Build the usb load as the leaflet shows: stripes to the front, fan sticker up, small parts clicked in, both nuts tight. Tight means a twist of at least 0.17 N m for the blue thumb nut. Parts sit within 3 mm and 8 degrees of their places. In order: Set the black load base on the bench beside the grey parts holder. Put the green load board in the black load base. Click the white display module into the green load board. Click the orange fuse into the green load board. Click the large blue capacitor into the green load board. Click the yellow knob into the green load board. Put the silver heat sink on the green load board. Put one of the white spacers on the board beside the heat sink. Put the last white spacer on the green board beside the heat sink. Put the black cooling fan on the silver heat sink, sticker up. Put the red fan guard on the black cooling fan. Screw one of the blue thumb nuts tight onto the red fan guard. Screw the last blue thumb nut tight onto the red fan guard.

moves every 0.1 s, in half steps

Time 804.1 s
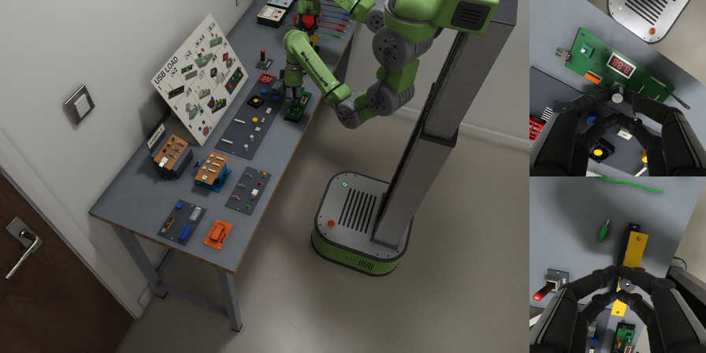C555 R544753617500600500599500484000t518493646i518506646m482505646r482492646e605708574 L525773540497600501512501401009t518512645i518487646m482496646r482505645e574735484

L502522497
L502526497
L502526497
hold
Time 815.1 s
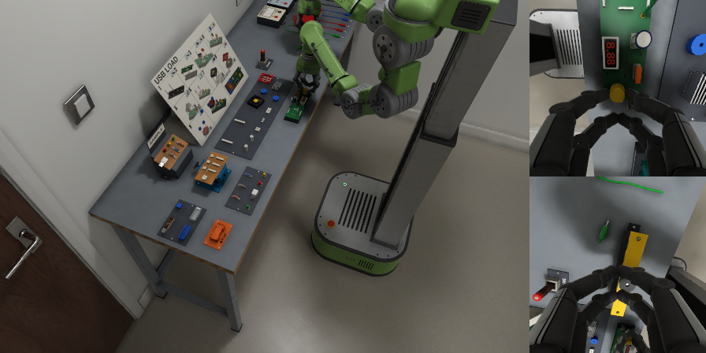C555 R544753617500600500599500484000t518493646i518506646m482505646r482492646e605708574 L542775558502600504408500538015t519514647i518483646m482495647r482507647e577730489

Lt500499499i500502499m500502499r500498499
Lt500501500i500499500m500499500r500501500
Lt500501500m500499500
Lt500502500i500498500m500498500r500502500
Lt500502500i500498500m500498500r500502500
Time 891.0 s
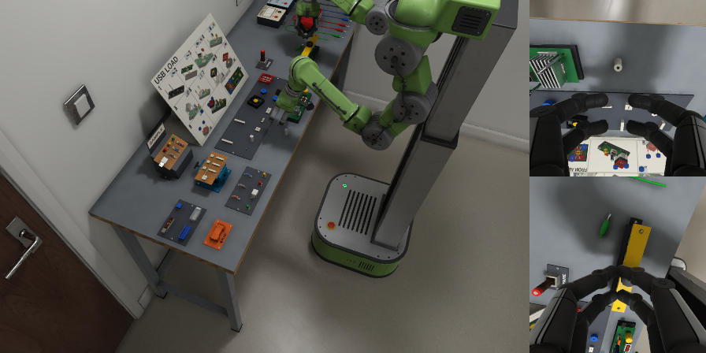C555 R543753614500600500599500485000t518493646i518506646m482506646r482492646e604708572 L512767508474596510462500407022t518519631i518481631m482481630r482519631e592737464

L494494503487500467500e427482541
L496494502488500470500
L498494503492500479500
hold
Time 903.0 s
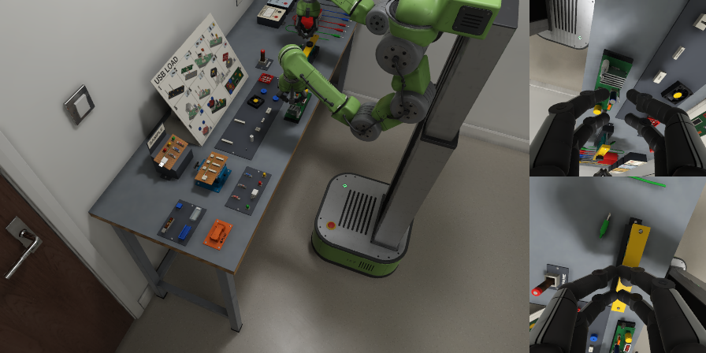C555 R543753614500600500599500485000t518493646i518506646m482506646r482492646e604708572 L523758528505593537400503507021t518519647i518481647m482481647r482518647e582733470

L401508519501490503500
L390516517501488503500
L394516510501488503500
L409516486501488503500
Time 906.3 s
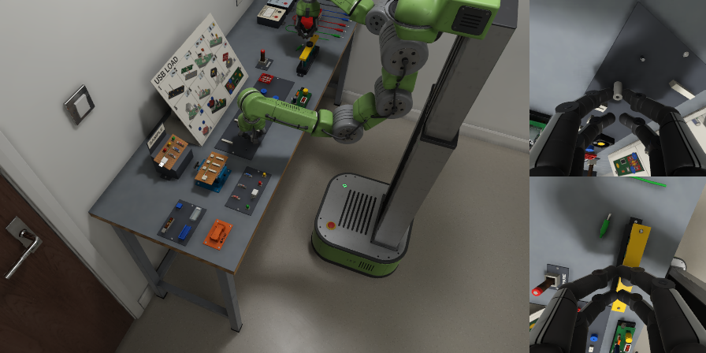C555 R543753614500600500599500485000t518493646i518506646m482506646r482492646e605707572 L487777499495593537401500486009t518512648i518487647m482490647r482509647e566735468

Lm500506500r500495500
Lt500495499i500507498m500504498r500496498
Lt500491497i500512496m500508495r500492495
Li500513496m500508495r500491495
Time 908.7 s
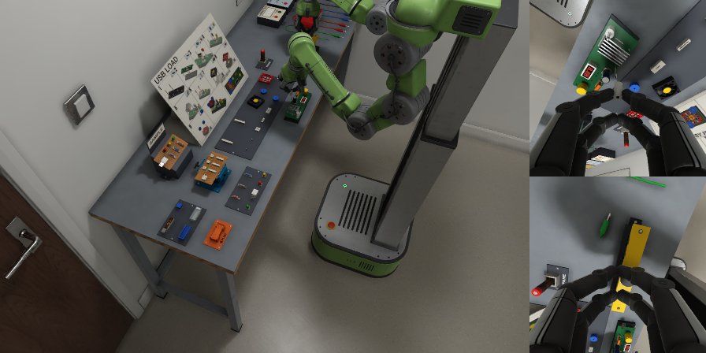C555 R543753614500600500599500485000t518493646i518506646m482506646r482492646e604707572 L524757539491593536403500477006t518511647i518489647m482494646r482506646e581735472

L510500499500500500500
hold
L501500498
hold
hold
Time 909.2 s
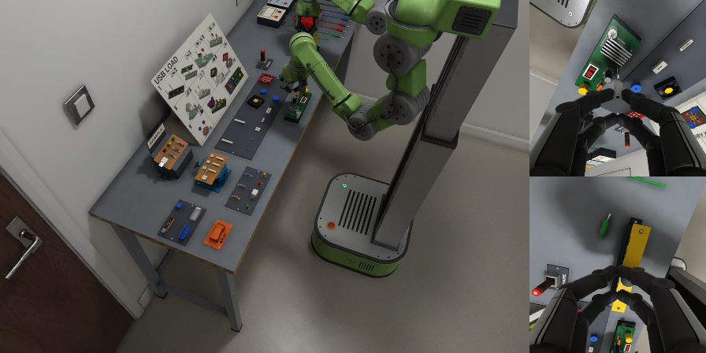C555 R543753614500600500599500485000t518493646i518506646m482506646r482492646e604707572 L525757539491593536403500477006t518511647i518489647m482494646r482506646e581735472

L501504498501494498500
L499512497500490496500
L498516499499492497500
L500518500
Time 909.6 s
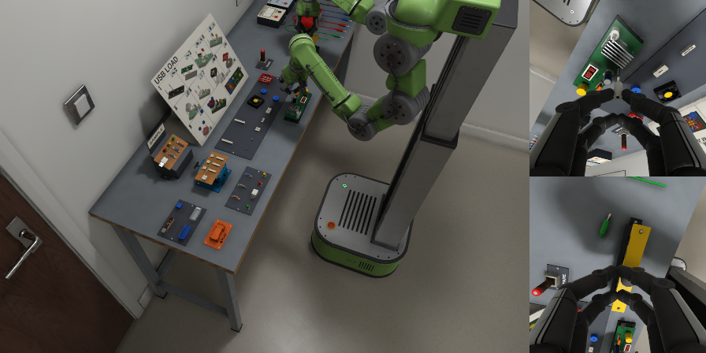C555 R543753614500600500599500485000t518493646i518506646m482506646r482492646e604707572 L524758539492593536404502473006t518511647i518489647m482494646r482506646e582736472

L503518499
L502514497
hold
L501502498
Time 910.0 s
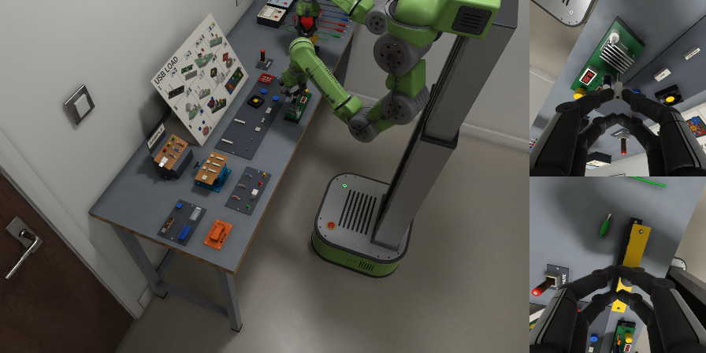C555 R543753614500600500599500485000t518493646i518506646m482506646r482492646e604707572 L524762539491593535404501472006t518511647i518489647m482494646r482506646e583736471

hold
hold
L503510499
L503524499
L501540498
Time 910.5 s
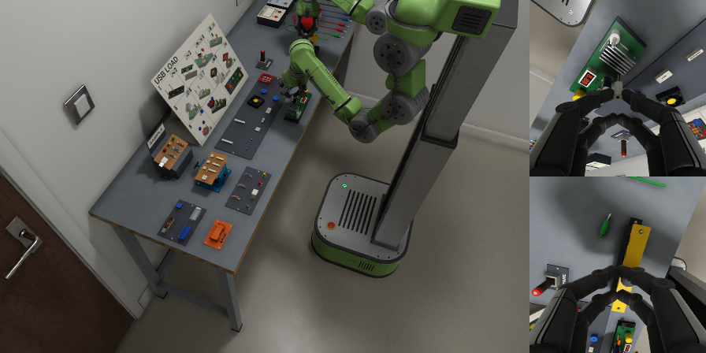C555 R543753614500600500599500485000t518493646i518506646m482506646r482492646e604707572 L524764539491593535404501472006t518511647i518489647m482494646r482506646e583737471

L501548498
L501540498
L501526498t500494498i500509497m500506498r500494498
L501512498t500498499i500503499m500502499r500498499
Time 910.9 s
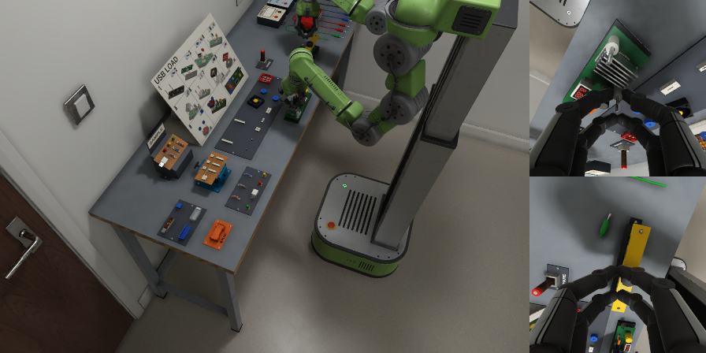C555 R543753614500600500599500485000t518493646i518506646m482506646r482492646e604707572 L524772539491593535404502473007t518511647i518489647m482494646r482506646e585739469

Lt500501500i500499500m500499500r500501500
Lt500501500i500499500m500499500r500501500
Lt500502500i500498500m500498500r500502500
Lt500502500i500498500m500498500r500502500
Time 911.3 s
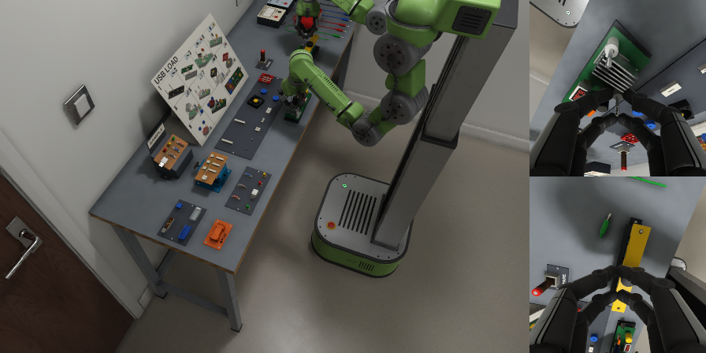C555 R543753614500600500599500485000t518493646i518506646m482506646r482492646e604707572 L524773539491593535404501472010t518513647i518487647m482492646r482508646e585739469

Lt500504500i500496500m500494500r500506500
Lt500502499i500498499m500493500r500506500
Lr500506500
hold
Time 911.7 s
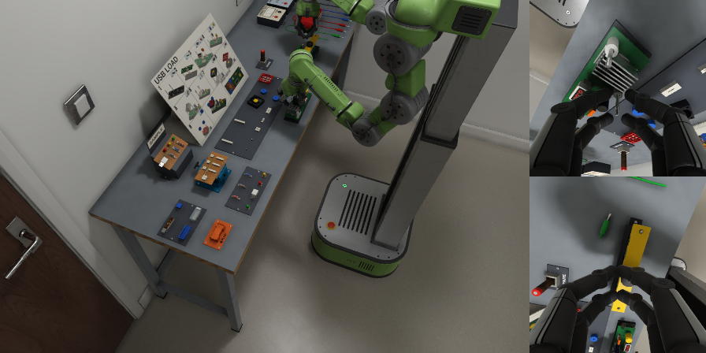C555 R543753614500600500599500485000t518493646i518506646m482506646r482492646e604707572 L524773539491593535404501472016t518516646i518484647m482486646r482514646e585739469

hold
hold
L503484499
L503468499
L501452498
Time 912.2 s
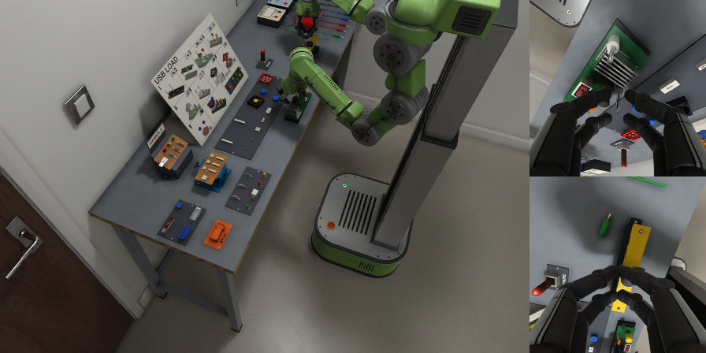C555 R543753614500600500599500485000t518493646i518506646m482506646r482492646e604707572 L524770539491593535404501472015t518516646i518484646m482485646r482516646e585738469

L498446499t500504500i500497500m500496500r500504500
L492446502498502499500t500509500i500491500m500490500r500509500
L482456503496510500500t500514500i500486500m500485500r500514500
L468476507490524501500t500517500i500483500m500483500r500517500
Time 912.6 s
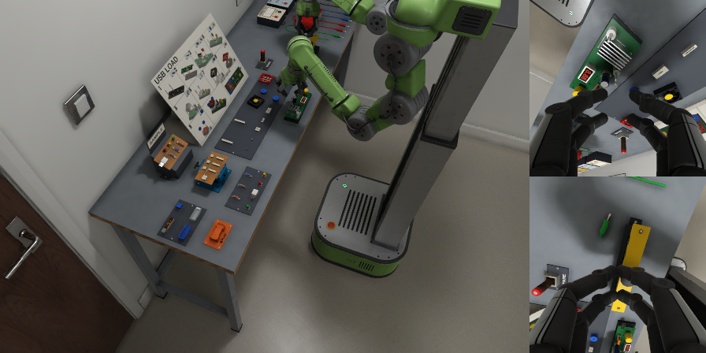C555 R543753614500600500599500485000t518493646i518506646m482506646r482492646e604707572 L523760539492594534403501475032t518524646i518477646m482477646r482523646e580736473

L459498511486536504500t500514500i500485500m500485500r500515500
L451514513484542504500
L447522511481542505500
L447524511481542505500
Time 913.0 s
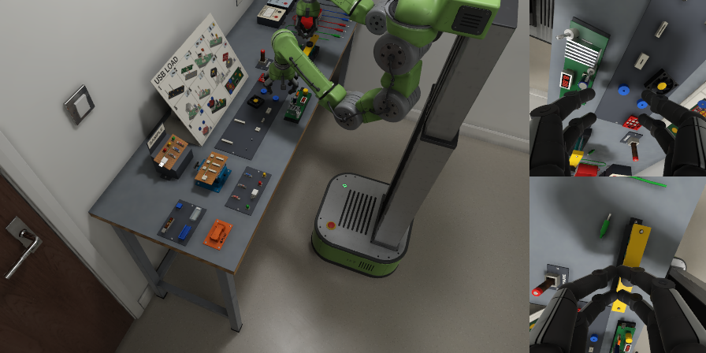C555 R542753614500600500599500485000t518493646i518506646m482506646r482492646e604708572 L513762541498597525400498502059t518538646i518463646m482463646r482537646e570731481

L449524512483542506500
L449522512483544506500
L446522513483544506500
L448524514483542506500
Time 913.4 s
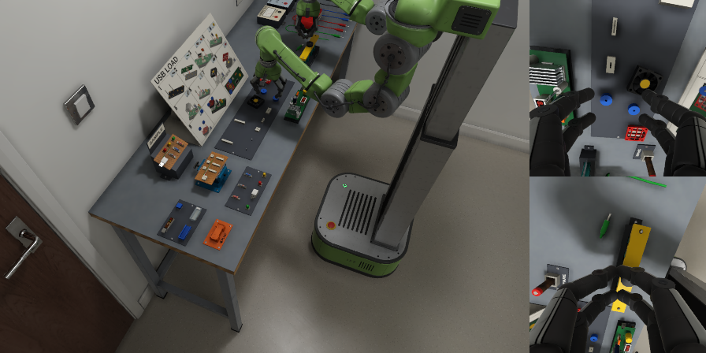C555 R543753614500600500599500485000t518493646i518506646m482506646r482492646e605707572 L502767544501599512406497533060t518538646i518462646m482462646r482538646e559725490

L449524512484540504500
L457520510485536505500
L465514508488528505500
L484506504494516503500
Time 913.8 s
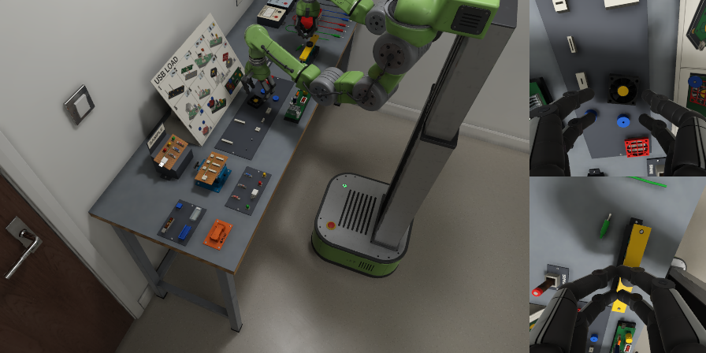C555 R542753614500600500599500485000t518493646i518506646m482506646r482492646e605708572 L493772546501600501417500556060t518538646i518462646m482462646r482538646e551720497

L496500500
hold
hold
L498510496
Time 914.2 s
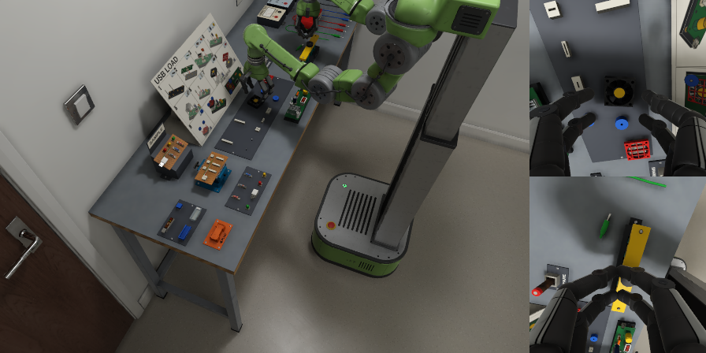C555 R543753614500600500599500485000t518493646i518506646m482506646r482492646e605707572 L492772546500600500418500558060t518538646i518462646m482462646r482538646e551720497

L496522495502502501500
L494536494500504500500
L496540495
L499536495500502500500
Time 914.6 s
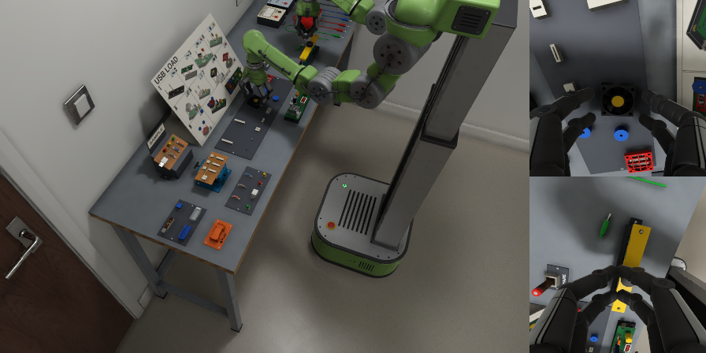C555 R543753614500600500599500485000t518493646i518506646m482506646r482492646e605707572 L491778546500600500420501559060t518538646i518462646m482462646r482538646e550721497

L502524497
L501510498
hold
hold
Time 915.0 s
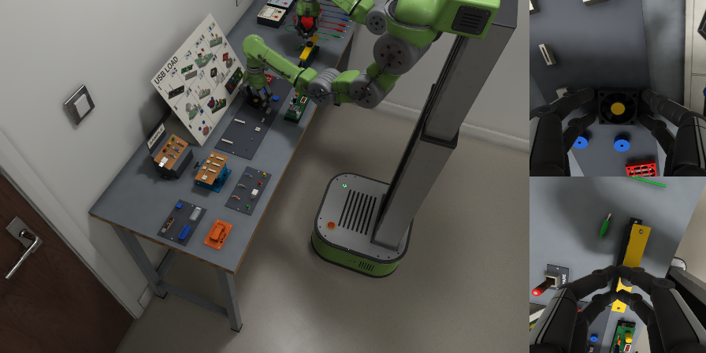C555 R543753614500600500599500485000t518493646i518506646m482506646r482492646e605707572 L491782546500600500420500560060t518538646i518462646m482462646r482538646e550722497

Lt500497500i500503500m500503500r500497500
Lt500495500i500505500m500505500r500495500
hold
Lt500495500i500505500m500505500r500495500
Lt500495500i500505500m500505500r500496500
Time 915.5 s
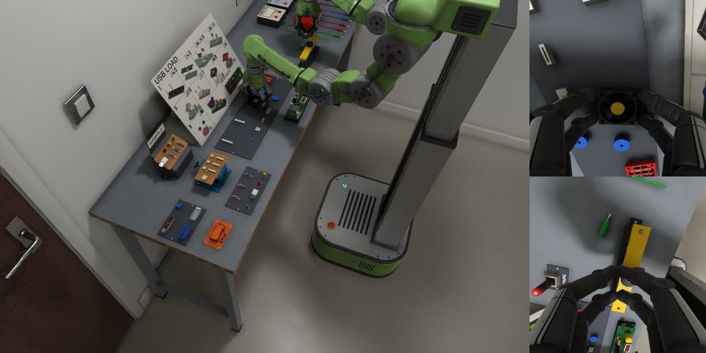C555 R543753614500600500599500485000t518493646i518506646m482506646r482492646e605707572 L490782546500600500420500560051t518534646i518466646m482466646r482534646e550722497

Li500505500r500496500
Lt500498500
Lt500495499i500508498m500508499r500492499
Lt500492498i500512497m500512498r500489498
hold
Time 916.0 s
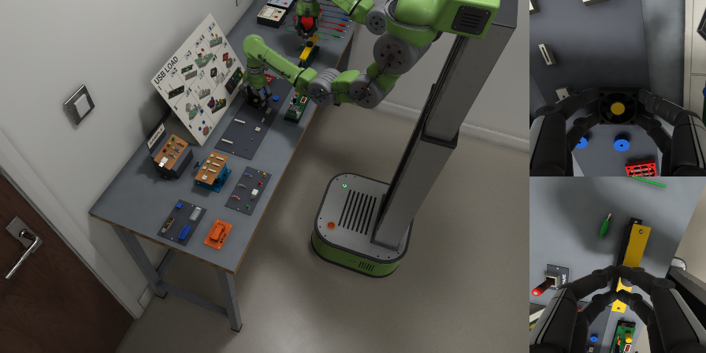C555 R543753614500600500599500485000t518493646i518506646m482506646r482492646e605707572 L490782546500600500420500560045t518531646i518469646m482469646r482531646e550722497

Lr500489498
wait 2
L502482497
L504462498
L513438494502498501500
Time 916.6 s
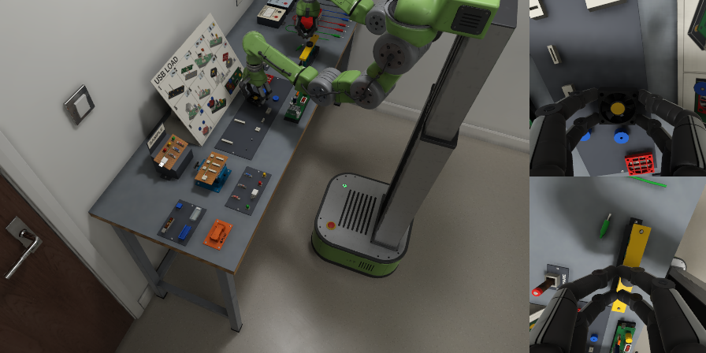C555 R542753614500600500599500485000t518493646i518506646m482506646r482492646e605707572 L490778546500600500420500560045t518531646i518469646m482469646r482531646e551721497

L529428487500496500500
L557434473500490500500
L585452462498482499500
L602464453498478499500
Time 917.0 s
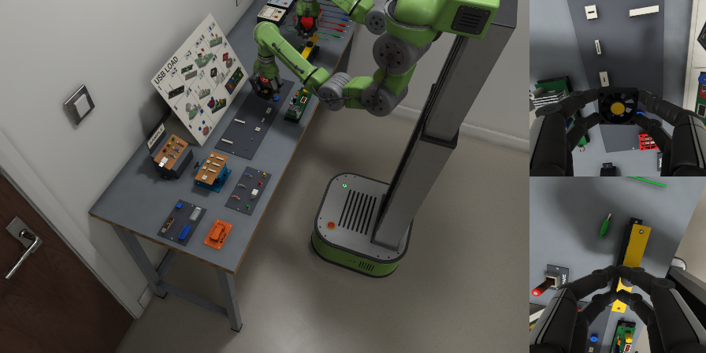C555 R543753614500600500599500485000t518493646i518506646m482506646r482492646e605707572 L503765540499600500415499552045t518531646i518469646m482469646r482531646e558722492

L606468453499478497500
L606470453499480497500
L598474455498482496500
L577480464498484496500
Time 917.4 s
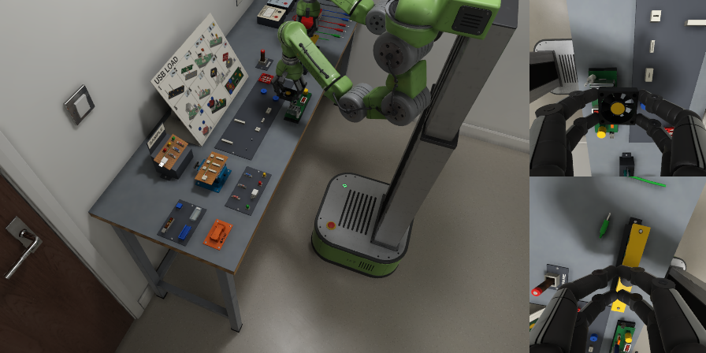C555 R543753614500600500599500485000t518493646i518506646m482506646r482492646e604707572 L523759531499600501408499540045t518531646i518469646m482469646r482531646e574723481

L551486476499490497500
L526494487498494499500
L510498494498498499500
hold
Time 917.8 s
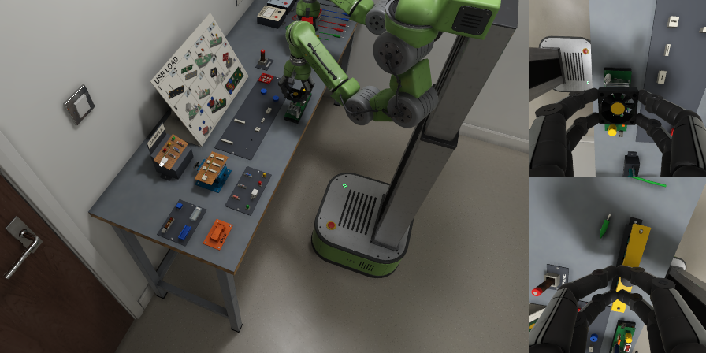C555 R543753614500600500599500485000t518493646i518506646m482506646r482492646e604707572 L528758529500600500407500537045t518531646i518469646m482469646r482531646e578722477

hold
L502514497
L504528498e505514496
L502534497e507512492
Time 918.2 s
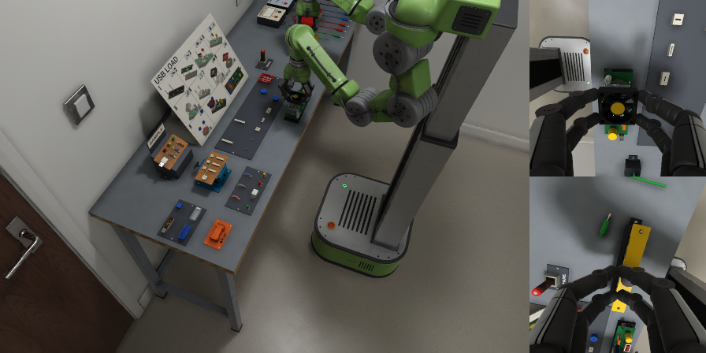C555 R543753614500600500599500485000t518493646i518506646m482506646r482492646e604708572 L528761529500600500407500537045t518531646i518469646m482469646r482531646e579724476

L501530498
L501524498
L502516501
hold
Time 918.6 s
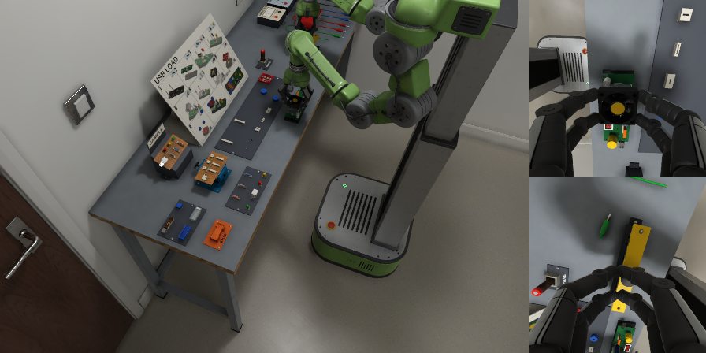C555 R543753614500600500599500485000t518493646i518506646m482506646r482492646e604708572 L528766529500600500407500537045t518531646i518469646m482469646r482531646e579726476

hold
hold
hold
L501512498
L501524498
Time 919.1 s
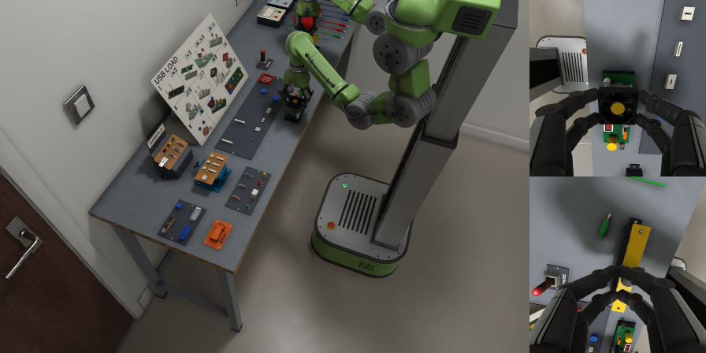C555 R543753614500600500599500485000t518493646i518506646m482506646r482492646e604708572 L528767529500600500407500537045t518531646i518469646m482469646r482531646e579726475

L501528498
L501524498502500501500t500495499i500508499m500508498r500492498
L501514498t500498500i500503500m500503500r500497500
Lt500501500i500499500m500499500r500501500
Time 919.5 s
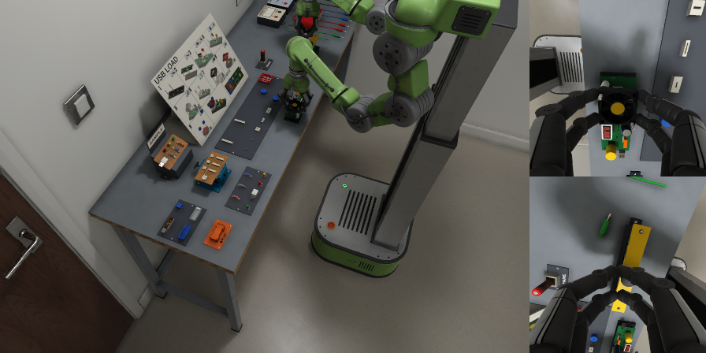C555 R543753614500600500599500485000t518493646i518506646m482506646r482492646e604708572 L528772529500600501407500537047t518531647i518469647m482469647r482531646e580729475

Lt500501500i500499500m500499500
Lt500502500i500498500m500498500r500502500
Lt500502500i500498500m500498500r500502500
Lt500504500i500496500m500496500r500504500
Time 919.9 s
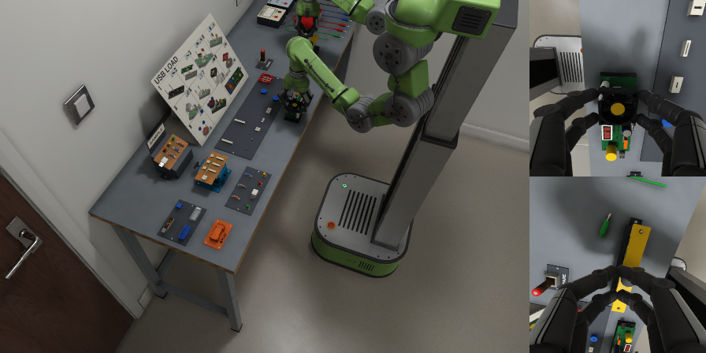C555 R543753614500600500599500485000t518493646i518506646m482506646r482492646e604708572 L528772529500600500407500537051t518534647i518467647m482467647r482533646e580729475

hold
hold
hold
L501496498i500499500r500501500
L501484498
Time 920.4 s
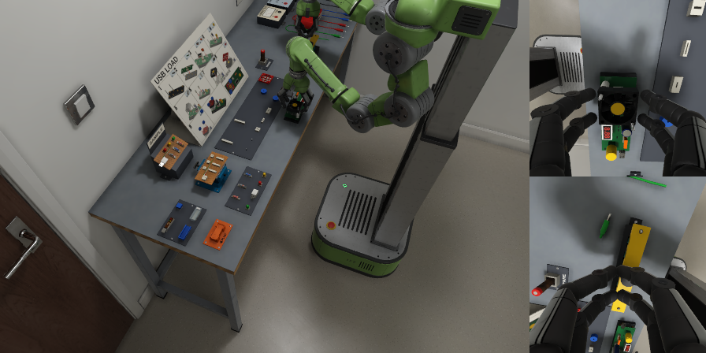C555 R543753614500600500599500485000t518493646i518506646m482506646r482492646e604708572 L528772529500600501407500537057t518536646i518464647m482464647r482536646e580729475

L501470498t500502500i500498500m500498500r500502500
L499452506
L493444517t500501500
L479460539
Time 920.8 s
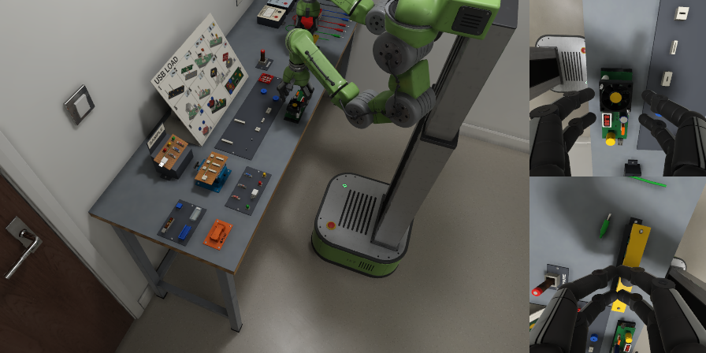C555 R543753614500600500599500485000t518493646i518506646m482506646r482492646e604708572 L528763530500600501407499537060t518538646i518462646m482462647r482538646e578725477

Re499502502 L467486560500502500500e457470549
L456508579
L451516587
L451522592
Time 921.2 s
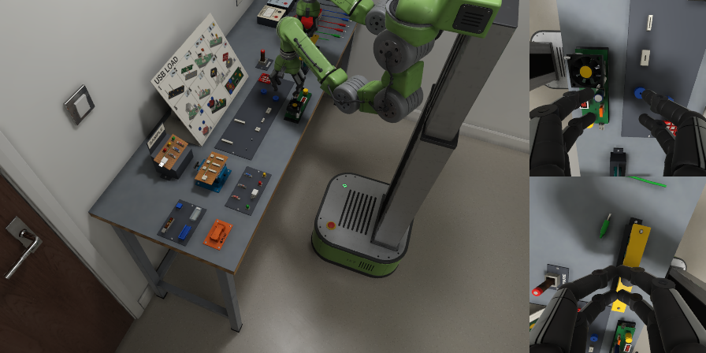C555 R543753614500600500599500485000t518493646i518506646m482506646r482492646e604708572 L519763545500600500407500538060t518538646i518462646m482462647r482538646e568720489

L450520593502500501500
L450520593502502501500
L451520592
L450520589
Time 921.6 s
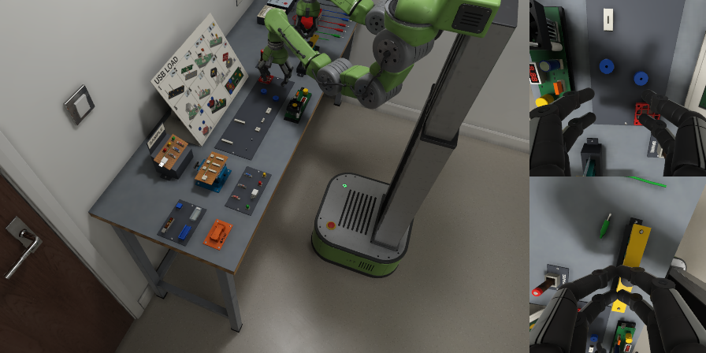C555 R543753614500600500599500485000t518493646i518506646m482506646r482492646e605708572 L509768564501600499408501539060t518538646i518462646m482462647r482538646e557716505

L453518584
L465514563
L478510541
L490504517
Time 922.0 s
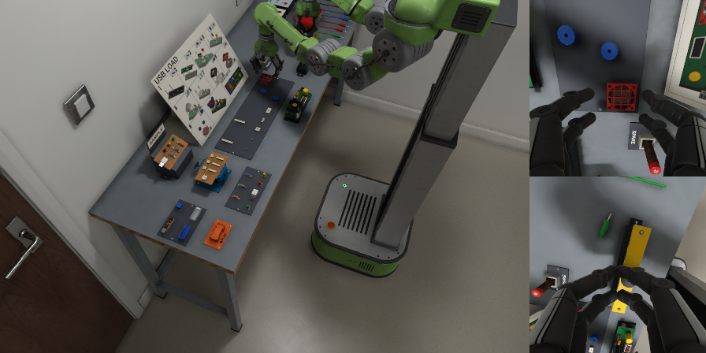C555 R542753615500600500599500485000t518493646i518506646m482506646r482492646e605708572 L501771578501600499408501539060t518538646i518462646m482462647r482538646e549707517

hold
hold
hold
L501500498
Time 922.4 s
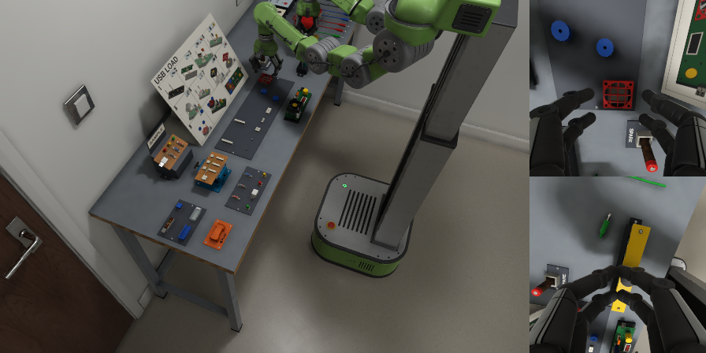C555 R543753614500600500599500485000t518493646i518506646m482506646r482492646e605708572 L501771579500600500408500538060t518538646i518462646m482462647r482538646e548707518

hold
L501504498
L502514497
L502528497
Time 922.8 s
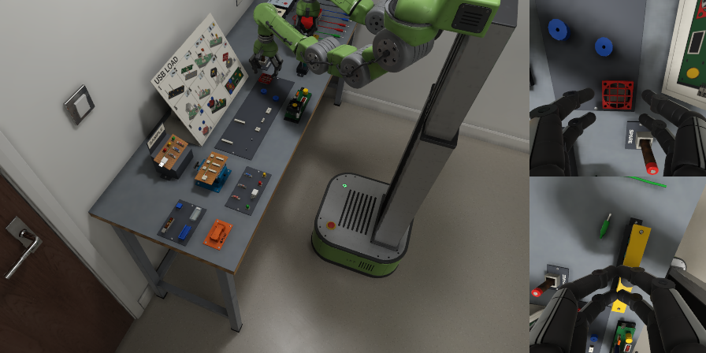C555 R543753615500600500599500485000t518493646i518506646m482506646r482492646e605708572 L501773579500600500408500539060t518538646i518462646m482462647r482538646e548707518

L502538497
L502538497
L502532497
L501518498
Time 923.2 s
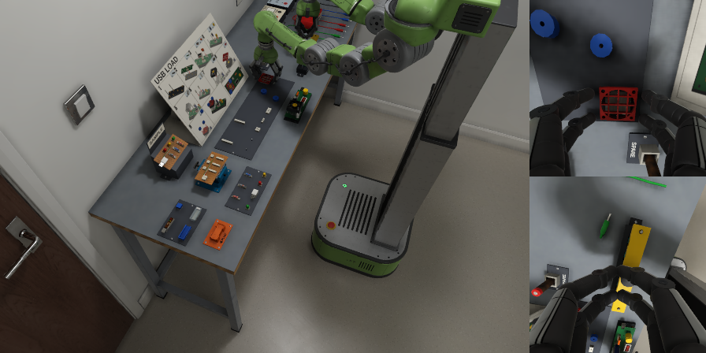C555 R543753614500600500599500485000t518493646i518506646m482506646r482492646e605708572 L501780579500600500408500538060t518538646i518462646m482462647r482538646e548708518

hold
hold
hold
Lt500495500i500505500m500505500r500495500
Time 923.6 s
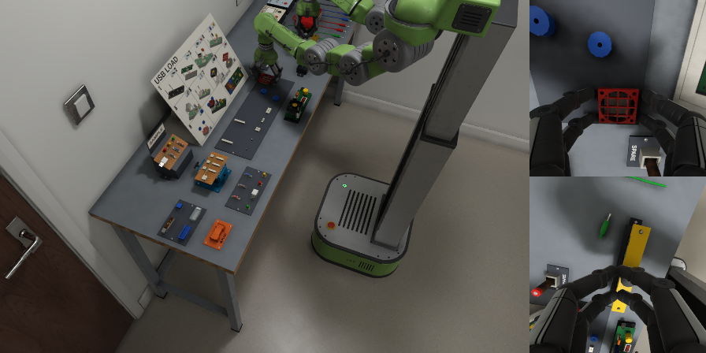C555 R543753614500600500599500485000t518493646i518506646m482506646r482492646e605708572 L501781579500600500408500538060t518538646i518462646m482462647r482538646e548709518

hold
Lt500495500i500505500m500505500r500495500
Lt500495500i500505500m500505500r500495500
Lt500495500i500505500m500505500r500495500
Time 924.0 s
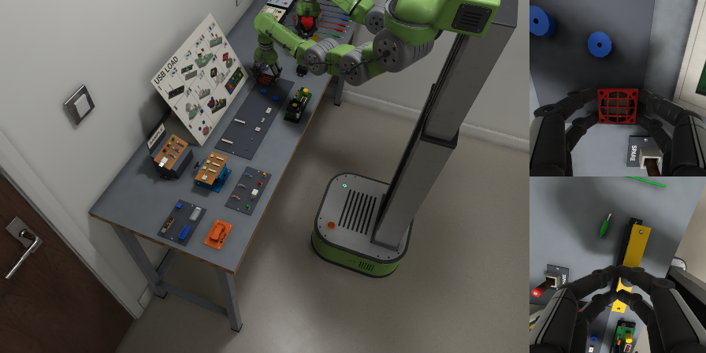C555 R543753614500600500599500485000t518493646i518506646m482506646r482492646e605708572 L501781579500600500408500538048t518532647i518468647m482468647r482532647e548709518

Lt500498500i500503500m500503500r500497500
Lt500496499i500507499m500507499r500494499
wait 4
L500498496
hold
L500496496
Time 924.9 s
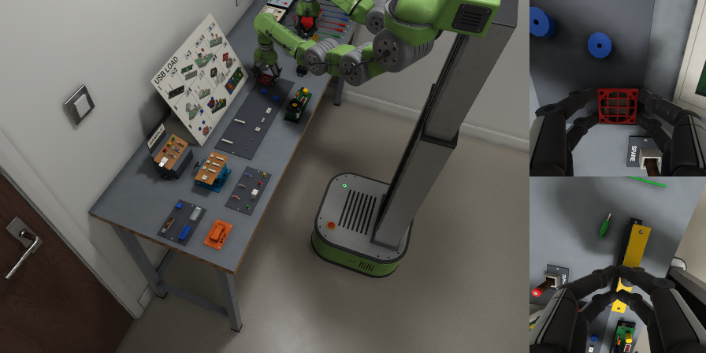C555 R543753614500600500599500485000t518493646i518506646m482506646r482492646e605708572 L501781579500600500408500538046t518531647i518469647m482469647r482531647e548709518

hold
hold
Rm500496498
L502496497
L502484497
